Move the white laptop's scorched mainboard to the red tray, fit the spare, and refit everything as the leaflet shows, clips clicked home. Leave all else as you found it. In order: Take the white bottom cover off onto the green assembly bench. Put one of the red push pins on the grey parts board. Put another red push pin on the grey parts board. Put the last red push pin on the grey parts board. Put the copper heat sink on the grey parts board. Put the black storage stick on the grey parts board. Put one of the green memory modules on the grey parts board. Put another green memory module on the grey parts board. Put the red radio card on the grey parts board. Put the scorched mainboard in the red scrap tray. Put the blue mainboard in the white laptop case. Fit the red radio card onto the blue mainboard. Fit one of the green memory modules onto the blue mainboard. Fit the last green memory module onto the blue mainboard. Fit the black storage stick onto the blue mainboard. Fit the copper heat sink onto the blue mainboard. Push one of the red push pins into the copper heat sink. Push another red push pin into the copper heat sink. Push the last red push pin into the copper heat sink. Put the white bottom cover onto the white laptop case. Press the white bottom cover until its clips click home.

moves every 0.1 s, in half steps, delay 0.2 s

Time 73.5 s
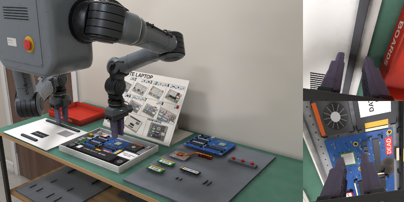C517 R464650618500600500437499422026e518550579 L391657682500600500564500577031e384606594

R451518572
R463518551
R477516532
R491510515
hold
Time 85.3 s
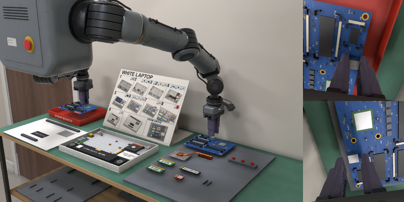C517 R569653623500600500437500422027e531547569 L411651733500600499565500576017e387586648

hold
R500512502 L498514498500500502500
R500522504 L494530497
R498524502 L494540497
R500518500 L498540500
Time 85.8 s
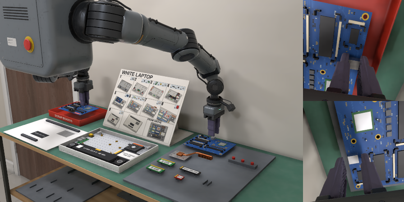C517 R569654623500600500437500422027e529548570 L411653733500600500565500576017e386585649

R502510500 L502532500
R502508502 L500522502
L498512500
hold
hold
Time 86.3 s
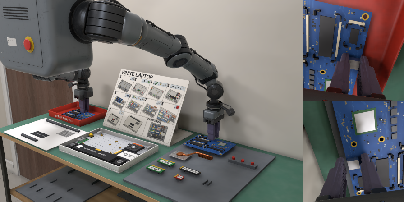C517 R569658623500600500437500422027e523554573 L411662733499600500565501576017e385584651

R500500498500500500473 L502500498500500500510
R500500500 L502500500500498500509
hold
hold
hold
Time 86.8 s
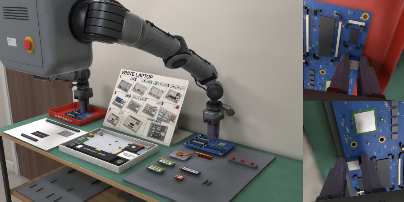C517 R569658623500600500437500422027e523554573 L410663733499600500565501576017e385584651

hold
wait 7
L498488500
L498476498500502500506
R500494500 L495468485
R500488498 L491464471
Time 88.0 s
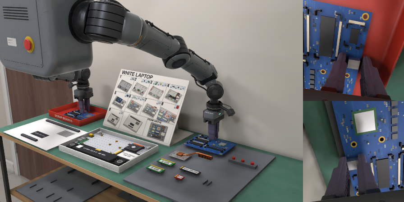C517 R569658623500600500437500422017e523554573 L410662733499600500565501576026e385584651

R500476498 L483462450500498500500
R497470494 L478462432
R482472478498500500500 L472474419
R463476462 L466488410
R445480449e573480410 L464498408
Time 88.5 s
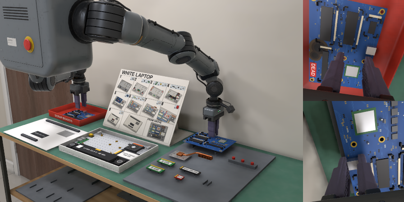C517 R568654623500600500437500422017e529549570 L407651723500600501565500576032e385594637

R432486437 L466502410
R422492430 L466504410
R416498430 L466510410e503518408
R407502443 L470522417e494514415
R399502462 L474530431e491510429
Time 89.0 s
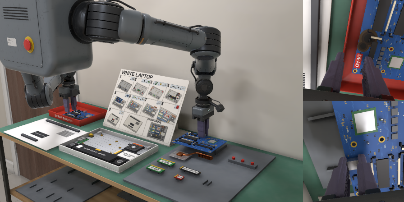C517 R553649609501600500437501422017e547543545 L398650699500600501565500576032e388604612

R396500492 L482528454e489506451
R398500518 L489522471e491502469
R398500537e474508560 L495512487e495500485
R402500543e467506569 L498504498e498500496
R403498547e461512569 Le500500498
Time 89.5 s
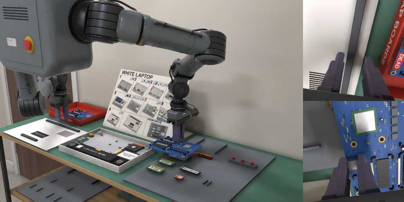C517 R526650602500600500437500422017e548546541 L391656682499600500565500576032e385606595

R403498547e455516568
R401500547e449518568
R403500547e443518567
R403500547e440516563
R403498547e434512564
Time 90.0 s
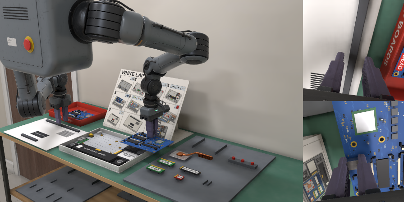C517 R502650613500600500437500422017e537549560 L391657682499600500565500576032e385606595

R403500547500498500500e428510561
R403502545
R407508543
R418518540
R439520528
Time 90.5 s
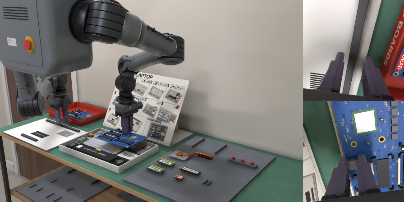C517 R473650628500600500438500422017e517553578 L391657682499600500565500576032e385606595

R460518518
R483510508
R496502502
hold
R500500500
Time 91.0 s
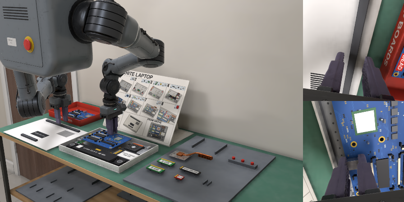C517 R458655635500600500438500422017e502556585 L391657682499600500565500576032e385606595

hold
R500508500
R500518500
R500520500500500502500
R498516502
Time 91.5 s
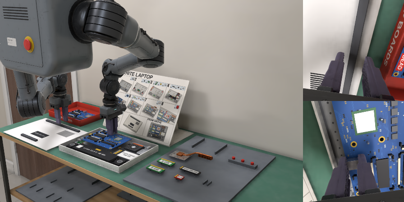C517 R458655635500600500438500422017e502557585 L391657682499600500565500576032e385606595

R500514500
R500510500
R500506500
hold
L500500500
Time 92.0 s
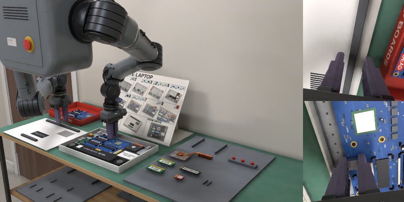C517 R458660635499600500438499422017e500559584 L391657682499600500565500576032e385606595

hold
R500502500500500500510
R500502500500500500509
hold
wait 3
R500498500
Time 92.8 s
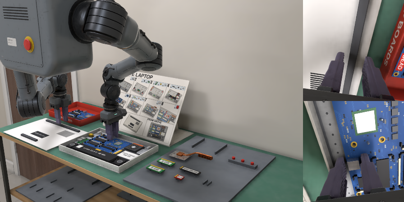C517 R458660635500600500438500422026e500559584 L391657682499600500565500576032e385606595

R500488500
R502476498500500500503
R511468487
R525466468
R541468446e571482471
R555470429e584472464
